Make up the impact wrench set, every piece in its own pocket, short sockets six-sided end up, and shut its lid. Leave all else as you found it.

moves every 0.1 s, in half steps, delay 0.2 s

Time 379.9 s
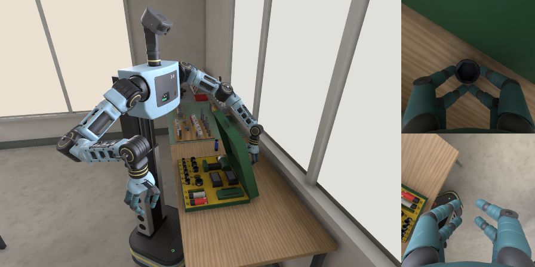C527 R449638388500600500430500429024t518480631i519521631m481520631r481480631e383600423 L571696532482597484435500576036t519525631i519472631m481492626r481508626e533594576

L505404509500496500500i500541480r500482489e526426553
L502372514502490500500t500473489i500542480m500518489r500482489e526406569
L489350525508468503500i500542479e518394587
L474344533513444506500e505394595
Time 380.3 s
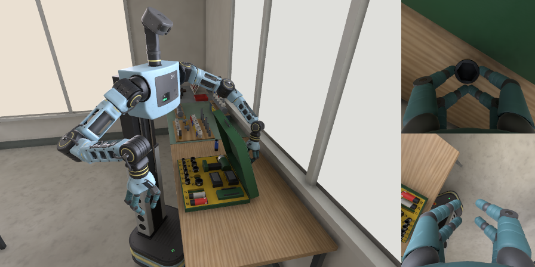C527 R450638388500600500430500429024t518480631i519521631m481520631r481480631e383600423 L572686532483597484434500575035t519524631i519473631m481495625r481505625e536586582

L459352540517424508500e493400594
L451362541519410508500e482408589
L445372542519404508500
L445376542519402506500
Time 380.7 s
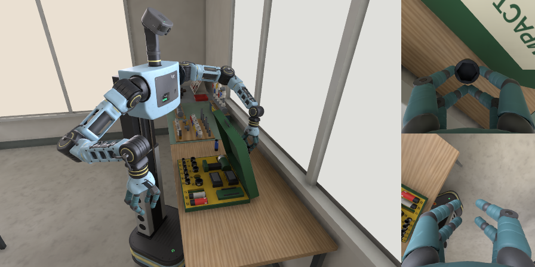C527 R449638388500600500430500429024t518480631i519521631m481520631r481480631e383600423 L568663537486598487413494550035t519524631i519473631m481495625r481505625e536569597

L445380540519402506500
L445380542517402506500
L445380540518402504500
L445380542516400504500
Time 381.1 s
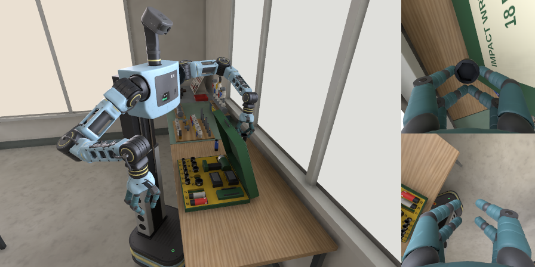C527 R449638388500600500430500429024t518480631i519521631m481520631r481480631e383599423 L560645544489599490401489500035t519524631i519473631m481495625r481505625e530560610

L445382542516400502500
L445382542514400502500
L445382540514400500500
L445382540514400500500
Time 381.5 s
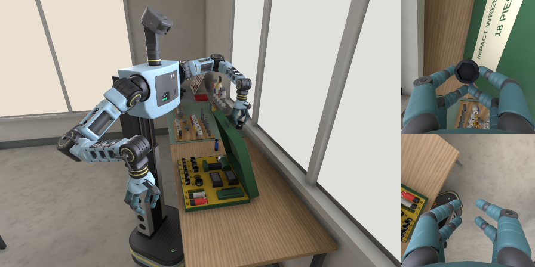C527 R449638388500600500430500429024t518480631i519521631m481520631r481480631e383599423 L552628550493600493414491450035t519524631i519473631m481495625r481505625e522557621

L445380542512400499500
L447382542510402497500
L449388540510406497500
L454400537508414497500
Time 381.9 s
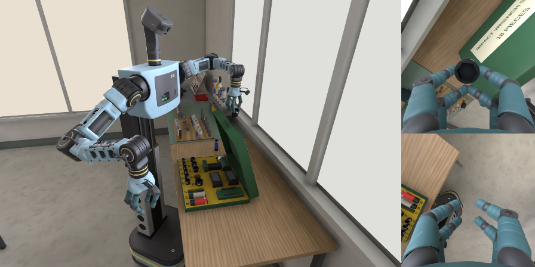C527 R450638388500600500430500429024t518480631i519521631m481520631r481480631e383599423 L544610556497600496450495413035t519524631i519473631m481495625r481505625e514557628

L463424528506434499500
L476448519504456498500
L485470510504476500500
hold
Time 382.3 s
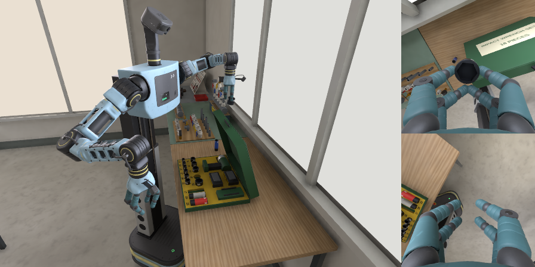C527 R449638388500600500430500429024t518480631i519521631m481520631r481480631e383599423 L538597560500600499487499401035t519524631i519473631m481495625r481505625e510558631

hold
L498496502500498500500
hold
hold
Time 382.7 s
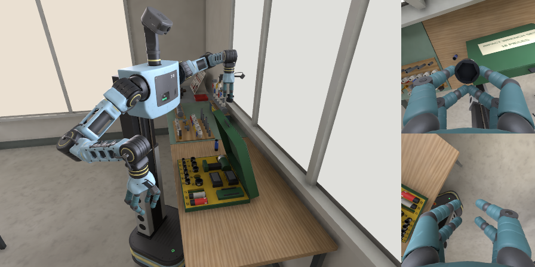C527 R450638388500600500430500429024t518480631i519521631m481520631r481480631e383599423 L538596561500600500492500400035t519524631i519473631m481495625r481505625e511557630

B499499501
B495495505
B487487513
B478476523
B469467532
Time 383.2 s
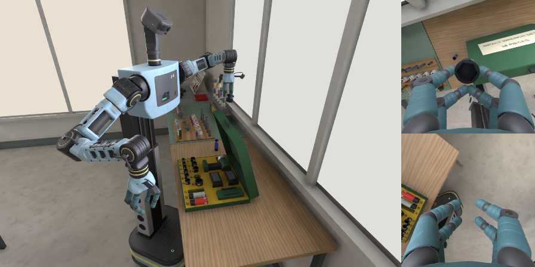C527 R450638388500600500430500428024t518480631i519521631m481520631r481480631e382599422 L537596562500600500493500400035t519524631i519473631m481495625r481505625e506557631

B462459539
L489494495 B458454544
B456451547
B456451547
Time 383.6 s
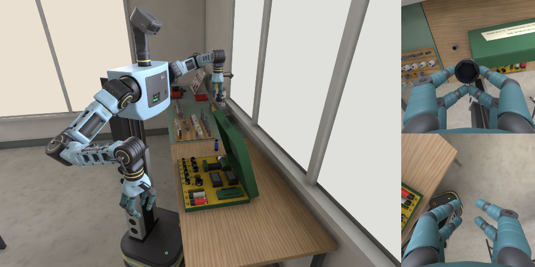C527 R444638383500600500437500422024t518480631i519521631m481520631r481480631e374599409 L514595564500600500502500400035t519524631i519473631m481495625r481505625e475557629

B458453545
B462458540
B468465534
B475474525
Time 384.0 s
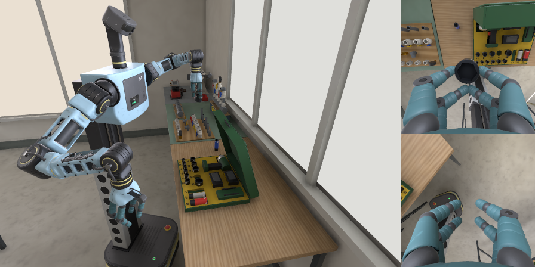C527 R439638374500600500448500415024t518480631i519521631m481520631r481480631e367599391 L485596563500600500515500401035t519524631i519473631m481495625r481505625e439557624

B485484516
hold
hold
hold
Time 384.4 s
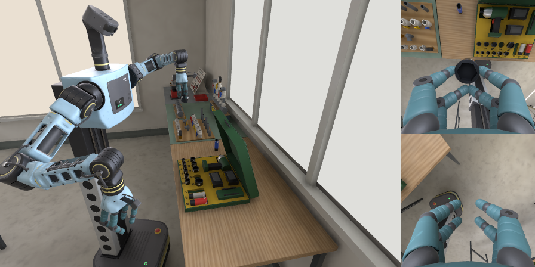C527 R436638370501600501453501411024t518480631i519521631m481520631r481480631e364599384 L469595561501600500522500402035t519524631i519473631m481495625r481505625e424557620

hold
hold
hold
hold
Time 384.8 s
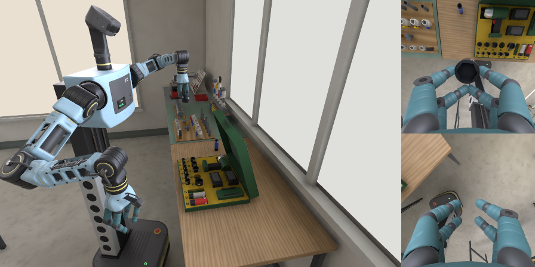C527 R438638371500600500453500411024t518480631i519521631m481520631r481480631e364599385 L472596562500600500521500402035t519524631i519473631m481495625r481505625e425557620

hold
hold
hold
hold
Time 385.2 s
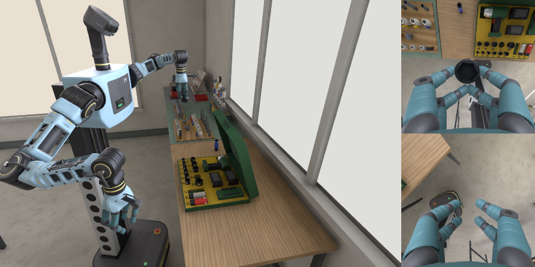C527 R437638370500600500453500412024t518480631i519521631m481520631r481480631e364599385 L471596561500600500521500402035t519524631i519473631m481495625r481505625e425557620

hold
hold
hold
hold
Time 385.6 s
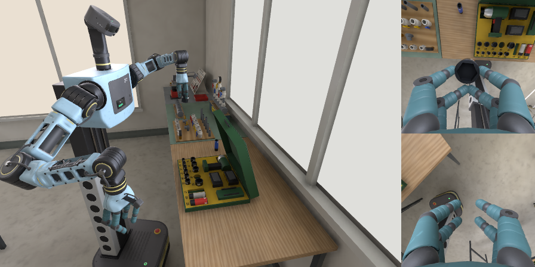C527 R438638370500600500453500411024t518480631i519521631m481520631r481480631e364599385 L471596562500600500521500402035t519524631i519473631m481495625r481505625e425557620

R498504500 L498504500
R498510500e500510500 L498508500e500510500
hold
hold
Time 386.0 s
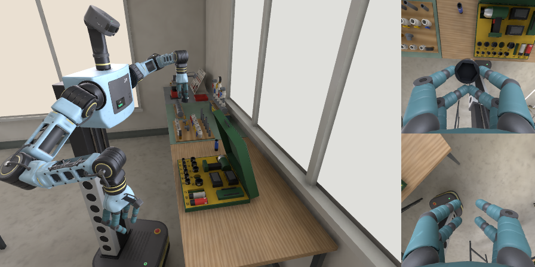C527 R438638370500600500453500412024t518480631i519521631m481520631r481480631e364599385 L471596562500600500521500402035t519524631i519473631m481495625r481505625e425558620

hold
hold
L498498500500504500500
L501500494500510500500
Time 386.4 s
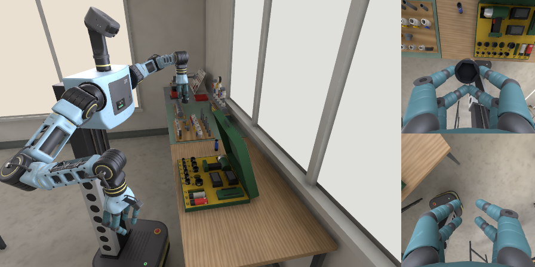C527 R438639370500600500453500412024t518480631i519521631m481520631r481480631e364600385 L471597561500600500521500402035t519524631i519473631m481495625r481505625e425559620

L504516482500528502500
L512538467498546502500
L517562454496568504500
L524576444496582504500
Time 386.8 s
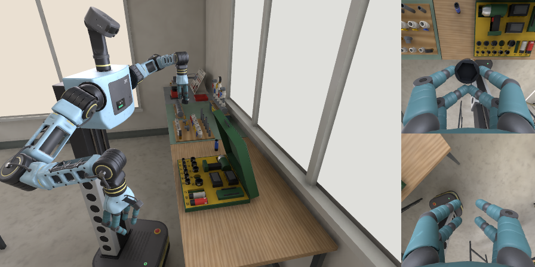C527 R438639370500600500453500412024t518480631i519521631m481520631r481480631e364600385 L472599559499600500511500401035t519524631i519473631m481495625r481505625e427558619

L525586438494592503500
L525590436492596503500
L526592434492598503500e571492458
L526592434490598503500
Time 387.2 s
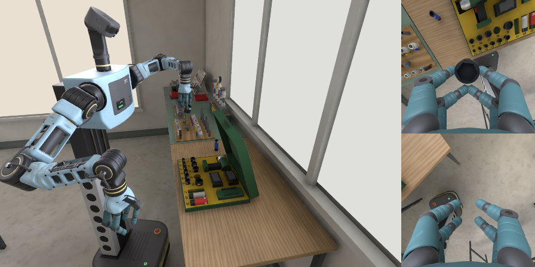C527 R438639370500600500453500412024t518480631i519521631m481520631r481480631e364600385 L476612551495600498467497406035t519524631i519473631m481495625r481505625e436557615

L528592435488598503500
L528592435488598503500
L528592435486598500500
L528592435486598500500
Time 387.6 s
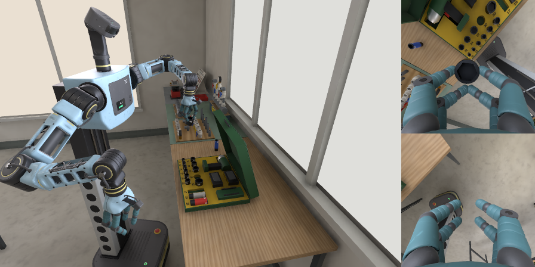C527 R438639370500600500453500412024t518480631i519521631m481520631r481480631e364601385 L481626541491600497425491434035t519524631i519473631m481495625r481505625e448557607

L528592435484598500500
L528592435482598500500e560538430
L526592434482596500500e552538429
L525592436480596498500e549546427
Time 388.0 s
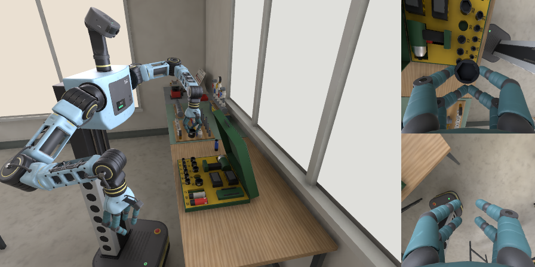C527 R438639370500600500453500412024t518480631i519521631m481520631r481480631e364601385 L485641531487599495403486480035t519524631i519473631m481495625r481505625e458562597

L527594437480596498500e543550426
L527592437478596498500e537560424
L528592435478596498500e534564415
L528594435478596498500e526566414
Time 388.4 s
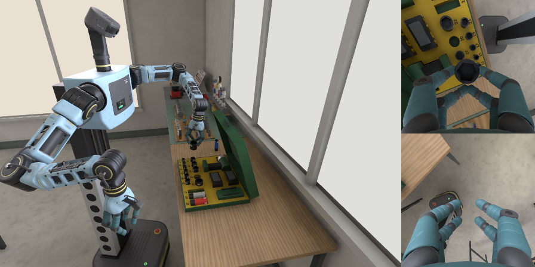C527 R438639370500600500453500412024t518480631i519521631m481520631r481480631e364601385 L489655521484598493406486531035t519524631i519473631m481495625r481505625e465569586

L528596435476596497500e518570411
L527598437476594495500e510574409
L522598446478582496500e502574412
L517596458482564496500e493572419
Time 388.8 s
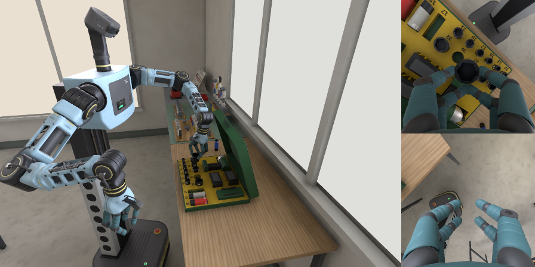C527 R438639370500600500453500412024t518480631i519521631m481520631r481480631e364601385 L494670511479597491433492574035t519524631i519473631m481495625r481505625e469579572

L509588473488542497500i501542479e487566434
L504578486i501542479e486554448
L500554496i501542478e490536467
R498498504 Li501542478
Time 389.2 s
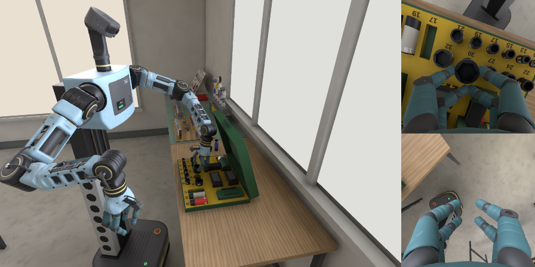C527 R438639370500600500453500412024t518480631i519521631m481520631r481480631e364601385 L496684505478597490456499590035t519524631i519473631m481495625r481505625e468590561

Li501542478
Li501542479
Li501542478
Li501542478
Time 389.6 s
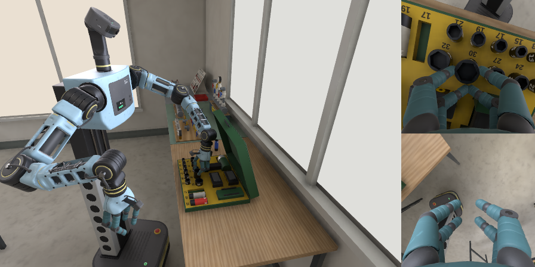C527 R438639370500600500453500412024t518480631i519521631m481520631r481480631e364601385 L496689505478597490457500590035t519524631i519473631m481495625r481505625e467592559

Li501542478
L498498504498500498500i501542478
L495500506496500498500i501542478
L495502507496500496500i501542478
L495502507496500496500i501542478
L495504507i501542478
